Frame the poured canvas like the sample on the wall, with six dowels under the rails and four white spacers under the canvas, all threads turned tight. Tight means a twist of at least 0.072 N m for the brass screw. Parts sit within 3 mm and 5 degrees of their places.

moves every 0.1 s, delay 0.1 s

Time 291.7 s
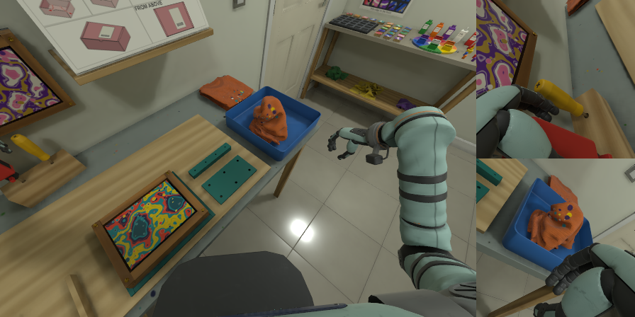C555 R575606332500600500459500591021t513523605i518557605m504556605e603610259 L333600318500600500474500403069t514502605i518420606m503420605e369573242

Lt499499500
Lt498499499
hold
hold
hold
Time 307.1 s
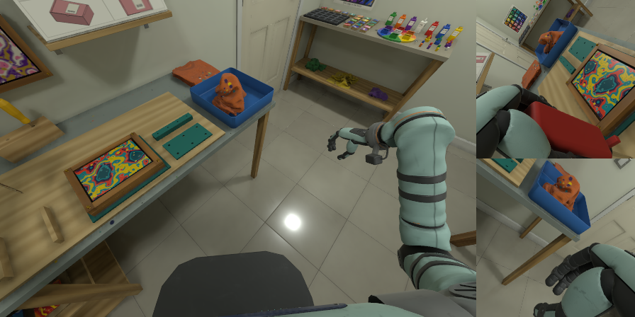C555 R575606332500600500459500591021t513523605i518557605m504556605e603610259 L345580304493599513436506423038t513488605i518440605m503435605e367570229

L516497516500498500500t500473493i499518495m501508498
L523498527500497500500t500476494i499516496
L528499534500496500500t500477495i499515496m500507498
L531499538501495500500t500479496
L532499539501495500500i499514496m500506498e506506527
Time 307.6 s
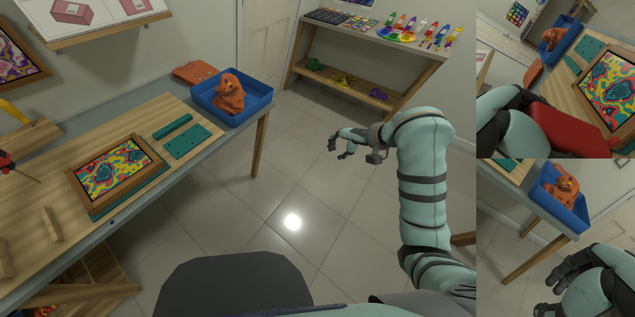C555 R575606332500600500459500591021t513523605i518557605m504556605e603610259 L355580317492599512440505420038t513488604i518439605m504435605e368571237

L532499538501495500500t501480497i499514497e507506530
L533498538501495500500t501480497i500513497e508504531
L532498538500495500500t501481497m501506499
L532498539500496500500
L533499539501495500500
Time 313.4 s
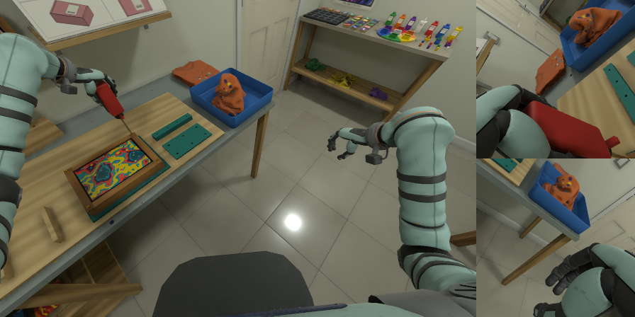C555 R575606332500600500459500591021t513523605i518557605m504556605e602610260 L396588372490599510461505408037t512488604i518440606m504435605e389574281

hold
hold
hold
L498508500
hold
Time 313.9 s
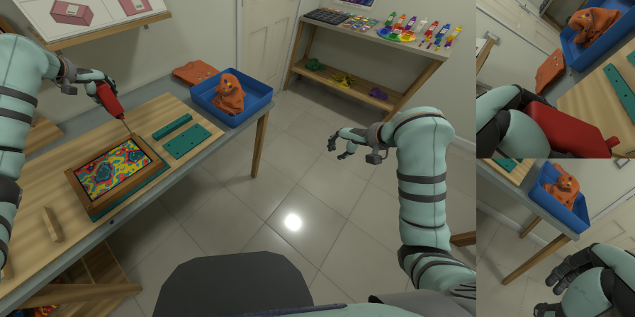C555 R575606332500600500459500591021t513523605i518557605m504556605e602610260 L397588372490599510461506408037t512488604i518440606m504435605e389574281

hold
L498508499
hold
hold
L499508500t495466489
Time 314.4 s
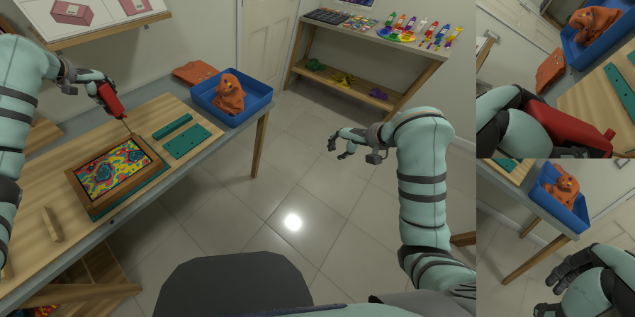C555 R575606332500600500459500591021t513523605i518557605m504556605e602610260 L396588372490599509462505408032t528487603i515440606m504443603e389574281

hold
hold
L500503501500501501500
L500499501500500501500
L500497500501498500500
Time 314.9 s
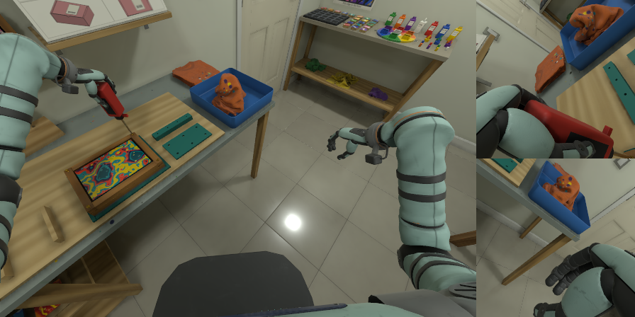C555 R575606332500600500459500591021t513523605i518557605m504556605e602610259 L396588372490599508464504407032t529487603i515441606m504443603e389573281

L500496499501496500500
L501495499501493500500
L501495499501491500500t490466490
L501495499501490500500
L501494499501489500500
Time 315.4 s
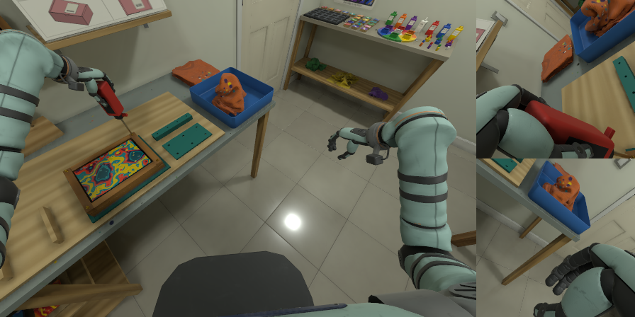C555 R575606331500600500459500591021t513523605i518557605m504556605e603610259 L396588371488599506481504402034t524487604i516440606m504441604e389573279

L502494499502489500500
L502494499502489500500t497466489m500508497
L501496498501490500500
L501495499500492500500t501466489
L500493499500494500500
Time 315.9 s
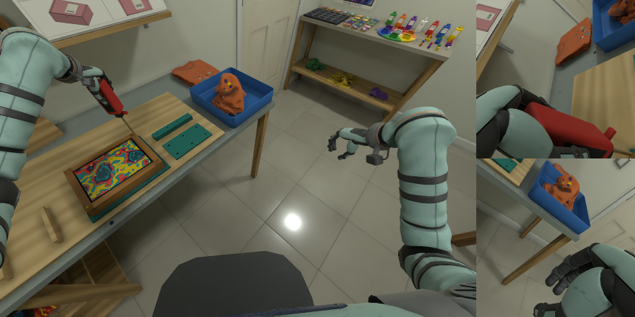C555 R575606331500600500459500591021t513523605i518557605m504556605e603610259 L397586372487599505498505400035t523487604i517439606m504440605e389573280

L500492499
L500494498500499500500t500466489
L501496498
hold
hold
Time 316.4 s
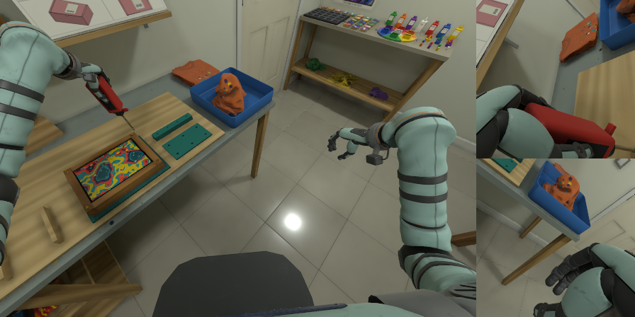C555 R575606331500600500459500591021t513523605i518557605m504556605e603610259 L397584372487599505501505400033t527487604i517440606m504441604e389572280

L509497491500503501500t498469491i500523492m499507498
L518497482499506501500t498473493i500520493m499505498
L528496472498510501500t498476494i500518494m499504498
L535495466498512502500t497478495i500517495m500503499
L538496463498514502500t496480496i500516496m500502499
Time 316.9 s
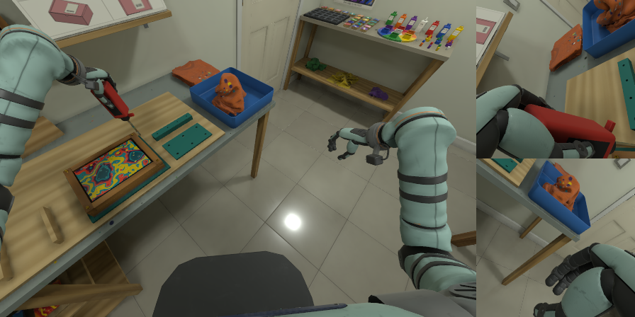C555 R575606331500600500459500591021t513523605i518557605m504556605e603610259 L408584361485599505487504401033t529486604i516439606m503441604e386575275

L539496463498514501500t496481496i501515496
L539497463498514501500t495482497
L537497465498513502500t495483497m500502499e497502495
L529499472498511501500i501514496
L520500480498508500500
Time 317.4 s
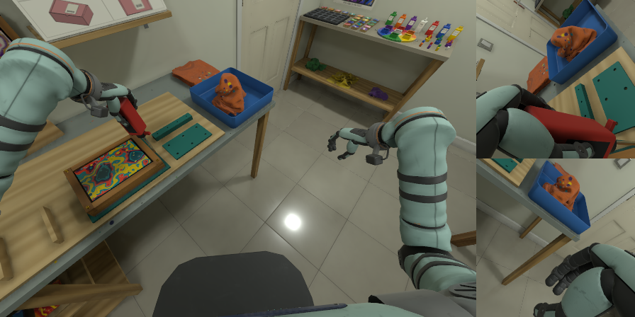C555 R575606332500600500459500591021t513523605i518557605m504556605e603610259 L428584343484598507463500407034t527487604i516439606m503440604e383576271

L510500489i500514497
L503499496499501500500t496483498
hold
hold
L501497498500500502500
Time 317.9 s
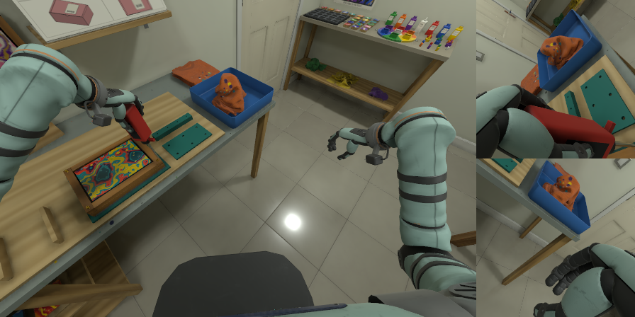C555 R575606332500600500459500591021t513523605i518557605m504556605e603610259 L429584341483598506461499408034t526487604i515439606m503440604e383576271

L501497498499500504500
L501499499499500504500
L501500499500500503500
hold
hold
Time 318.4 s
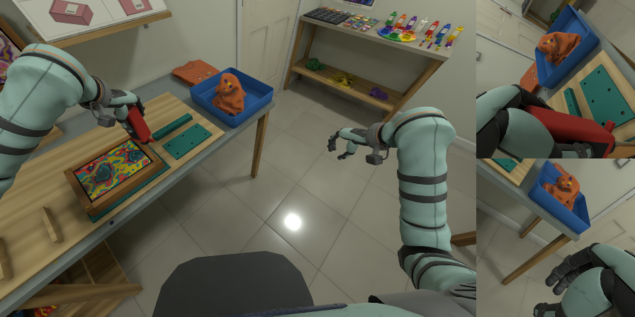C555 R575606332500600500459500591021t513523605i518557605m504556605e603610259 L430585341478597505461496408034t526487604i515439606m503440604e383575272

L500498498
hold
L500498499
hold
L501498498
L501499497
L501499497
L501499499
